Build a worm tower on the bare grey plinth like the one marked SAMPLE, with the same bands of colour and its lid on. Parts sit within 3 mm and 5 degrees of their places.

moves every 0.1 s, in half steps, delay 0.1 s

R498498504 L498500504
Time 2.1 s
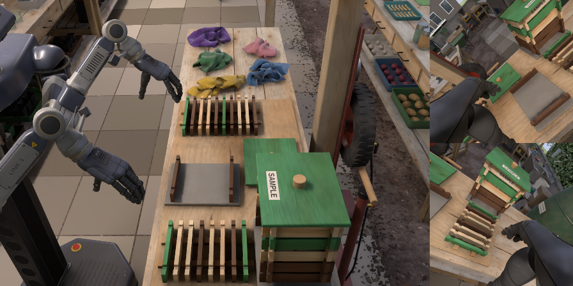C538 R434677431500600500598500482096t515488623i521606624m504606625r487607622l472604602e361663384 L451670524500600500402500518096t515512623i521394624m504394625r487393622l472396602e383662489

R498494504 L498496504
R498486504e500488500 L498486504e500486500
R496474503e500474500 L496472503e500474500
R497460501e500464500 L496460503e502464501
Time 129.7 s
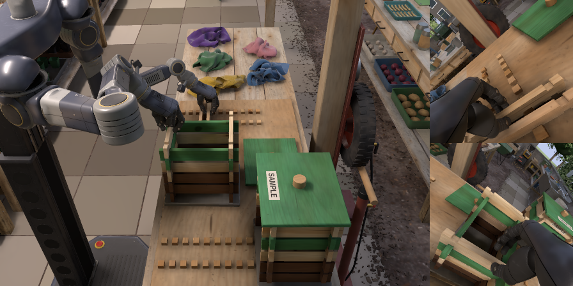C538 R459682501502600502600498496022t515529625i524566626m507565625r490540559l478540553e445620427 L486740603504600500400504503010t515466625i524441626m507441626r490460566l479461560e390707576

R507484409500466500500r500500503l500501504e379496374 L498446487500500500500l501500497
R507486409500466500500r500500502e363496390 L496422478i499506498m500505498r500500497
R506486411497464501500r500500502 L496406469500502500500r500500497l501500497
R508486412498464499500r500500502l500500501 L497400462500512500500
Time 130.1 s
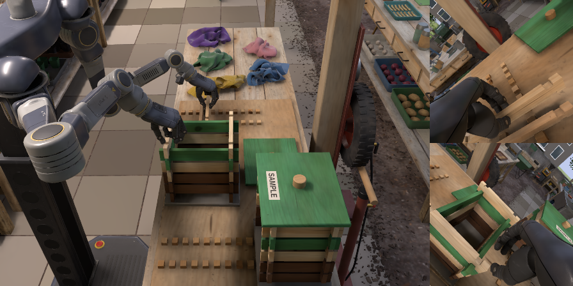C538 R461679481501600501597499522022t515528625i524565625m507565625r490540563l478540557e419619400 L486726599504600500400504503008t515465625i524442625m506442625r490460562l479461557e392706577

R510488412500466500500r500500502 L497402458499524502500r500500497l500500498
R510492411497466501500r500500502l500499501 L497406453499532502500r500499497l500500498
R510494411497464501500 L497408449500536500500
R510496411498464499500 L498412443500538500500i499505499r500499498l500499498e556472547
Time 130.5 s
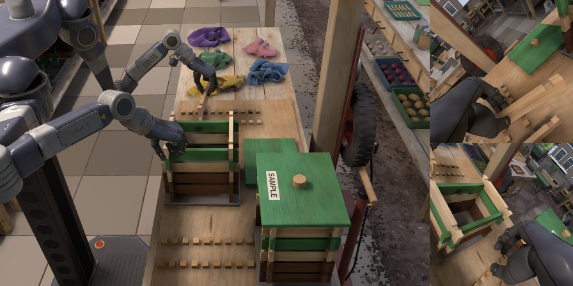C538 R463677461500600500588500547022t515528625i524565625m507565625r490540566l478540558e391623389 L485705590503600500403503522008t515465625i524442625m506442625r490460559l479461554e400704584

R507498413498466499500l501500501 L497414437499538502500
R504506423497472501500e474536498 L496418435499536502500
R505512439499480502500l501499501e485526499 L495424427498536499500i499505498r499499499l500499499
R502510465 L496430421498538499500
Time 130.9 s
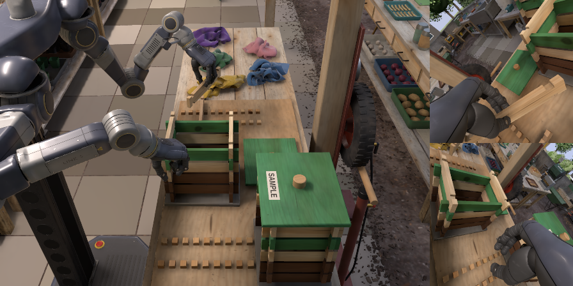C538 R466677443500600500576500566022t515528625i524565625m507565625r490540566l479540559e380632388 L485686575503600499413503549008t515465625i524442626m506442625r490459557l479460552e414697593

L496436417499538502500e566452530
L495444414499536502500r500498499l500499499e559444542
L494450411498536499500e554438539
R496498503498498499500 L493458406498536499500e551436527
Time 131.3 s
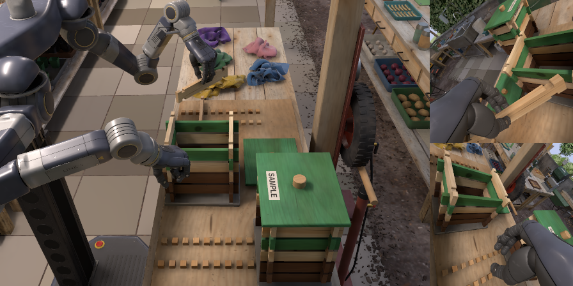C538 R466678440500600500574500567022t515528625i524565625m507565625r490540566l479539560e379635388 L484673556502600499430502572008t515465625i524442626m506442625r490457556l478458551e427686599

L493466401499536502500e553446498
L495474398497536501500e552460469
L495482396498536499500e548470455
L495490396498536499500e545474449
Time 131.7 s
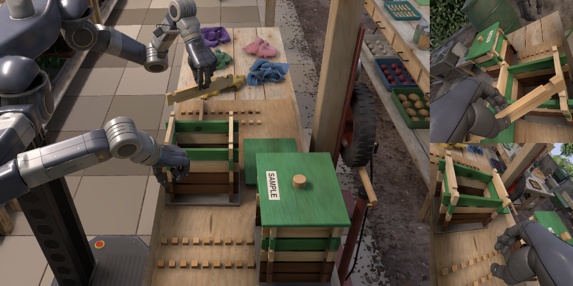C538 R466678440500600500573500568022t515528625i524565625m507565625r490540566l479539560e379634388 L483666533501600498453502588008t515465625i524442626m506442625r490457556l478458551e440674599

L494498395498538499500
L492504399500538500500
L494510400500536500500
L494518400498536499500
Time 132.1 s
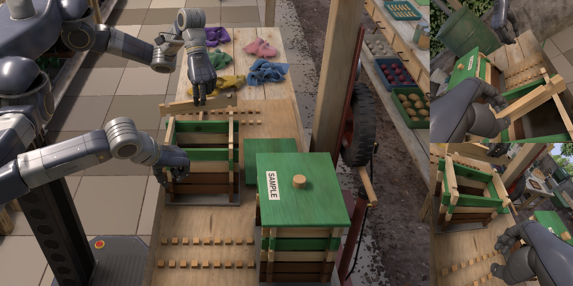C538 R466678440500600500573500568022t515528625i524565625m507565625r490540566l479539560e379635388 L482666510500600499481501598008t515465625i524442626m506442625r490457556l478458551e449668586

L494526404498534499500
L495532419498526499500
L495534436498516499500
L495520466
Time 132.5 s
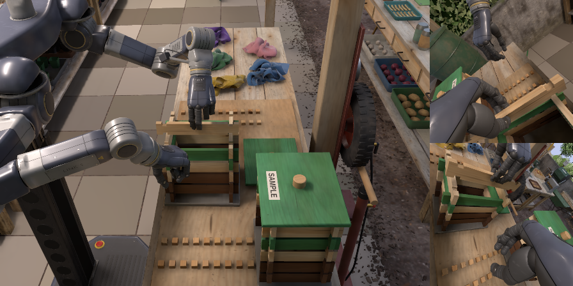C538 R466678440500600500573500568022t515528625i524565625m507565625r490540566l479539560e379635388 L482672491500600499502501600008t515465625i524442626m506442625r490457556l478458551e453665572

hold
L497498505
hold
hold
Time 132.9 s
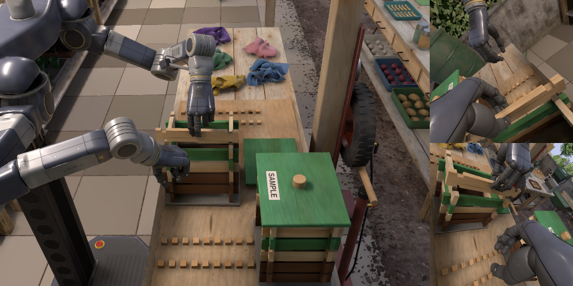C538 R466678440500600500573500568022t515528625i524565625m507565625r490540566l479539560e379635388 L481675486500600498505502600008t515465625i524442626m506442625r490457556l478458551e453665569

hold
hold
L498498504
L497498505
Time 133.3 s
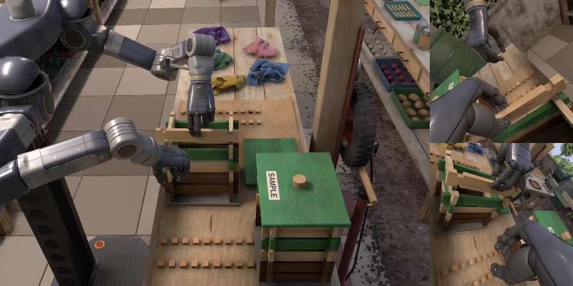C538 R466678440500600500573500568022t515528625i524565625m507565625r490540566l479539560e379635388 L481675486500600498505502600008t515465625i524442626m506442625r490457556l478458551e453666569

hold
hold
hold
L498510504e499500506
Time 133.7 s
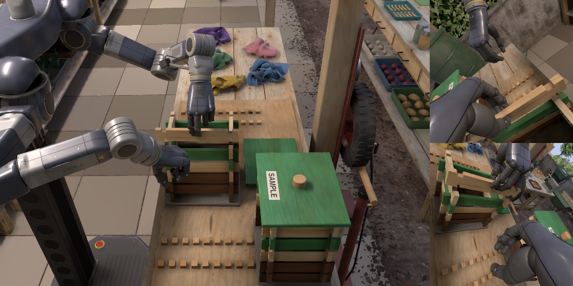C538 R466678440500600500573500568022t515528625i524565625m507565625r490540566l479539560e379635388 L481675487500600498505502600008t515465625i524442626m506442625r490457556l478458551e453666569

L500522504501500498500
L500526504
L498524504
L496518503
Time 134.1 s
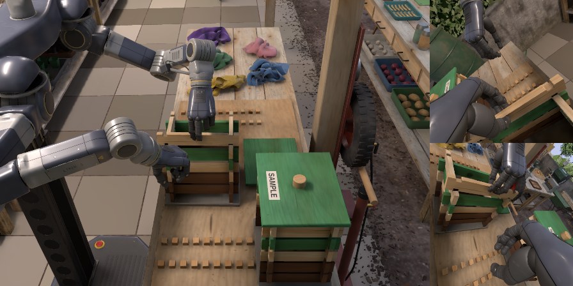C538 R466678440500600500573500568022t515528625i524565625m507565625r490540566l479539560e379634388 L482679487501600498505501600008t515465625i524442626m506442625r490457556l478458551e452667570

L496512503
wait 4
Lt501493498i499504499m500504499
Lt500498500i500501500m500501500
Lt500501500i500499500m500499500
L498496504t500502500i500498500m500498500
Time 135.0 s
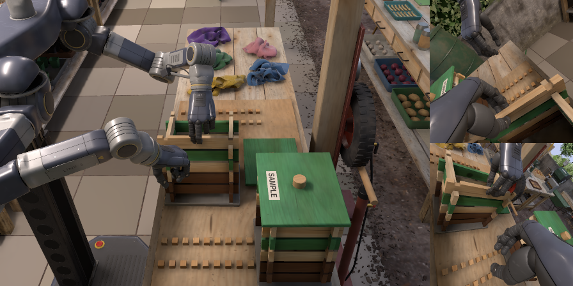C538 R466678440500600500573500568022t515528625i524565625m507565625r490540566l479539560e379634388 L481682487501600498505502600009t515466625i524442626m507442626r490457556l478458551e451669571

L498482504t500503500i500497500m500496500
L497470510498496499500t500504500i500496500m500496500
L496472543498484499500t500504500i500495500m500496500r500502504l501502504
L495484579498472499500t500500499i500499500m500500499r500501503l500501503
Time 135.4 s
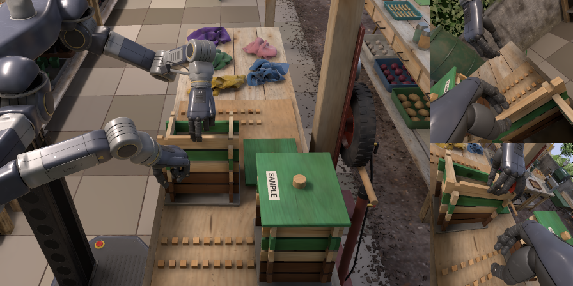C538 R466678440500600500573500568022t515528625i524565625m507565625r490540566l479539560e379634388 L481679488501600498504502600016t515469625i524439626m507438626r490457556l478458551e451668571

L496500599500466500500i500501500r500502506l501502506
L496512604500464500500t500498500r500501504l500501503e459538569
L495522601500464500500m500501500r500500504l500500503e450542566
L495530597500464500500r500500502l500500502e442546555
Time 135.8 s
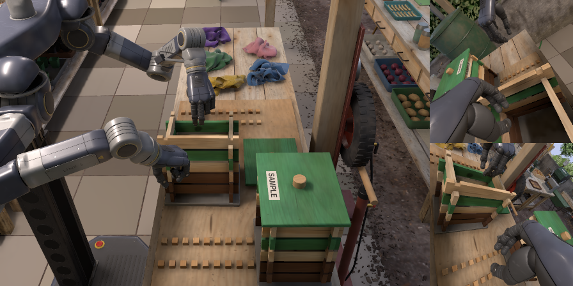C538 R466678440500600500573500568022t515528625i524565625m507565625r490540566l479539560e379634388 L481678507502600498479503598017t515469624i524438626m507438625r490459562l478461556e444675585

L496534595500464500500r500500502
L494536594500464500500r500500502l501500501
L494540594500464500500r500500502l501500501
L496544595500464500500r500501501
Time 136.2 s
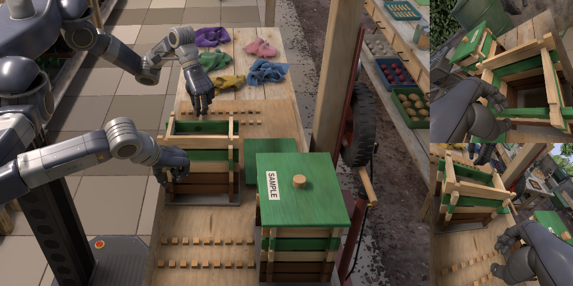C538 R466678440500600500573500568022t515528625i524565625m507565625r490540566l479539560e379635388 L480685528503600497452504588016t515468625i524438626m507438625r490459565l478461558e429686595

L495544592500464500500r500501501
L496546590500464500500
L496548590500464500500
L495550588503464499500e427532480
